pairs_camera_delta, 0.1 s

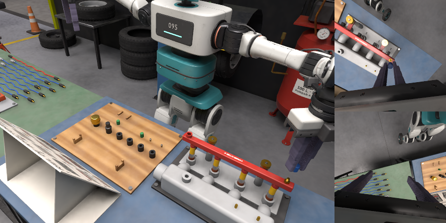R -453 -418 1112, -3 81 59, 54 51 -67, 128. L 329 136 594, -3 80 59, 99 -4 12, 19. Base. Camera 651, 4 -80 -60

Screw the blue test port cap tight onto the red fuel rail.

R: position x=+0 y=+0 z=+0 | L: position x=+0 y=+14 z=+12 rotation rx=+0.1 ry=+0.2 rz=+0.0 grip=-19
